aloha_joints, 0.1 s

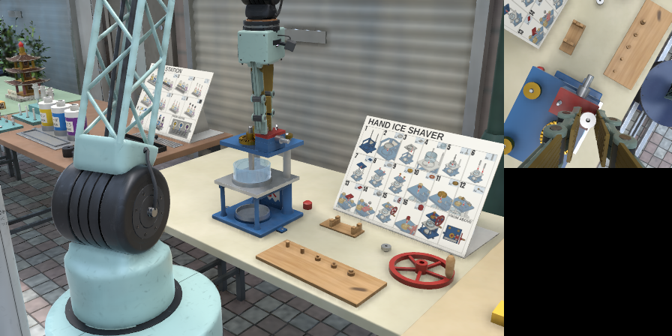R joints 71 19 115 0 47 -90, 233 -587 312, 0 0 -100, -33 94 0, 23. Torso joints 31. Base. Camera -679 415 686, 65 -68 -35, -73 -68 -3
[1.237, 0.324, 2.003, -0.002, 0.818, -1.573, 0.13, 0.031, 0.000, 0.000, 0.000]

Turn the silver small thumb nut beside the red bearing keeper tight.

[1.238, 0.324, 2.003, 0.000, 0.818, -1.209, 0.08, 0.031, 0.000, 0.000, 0.000]
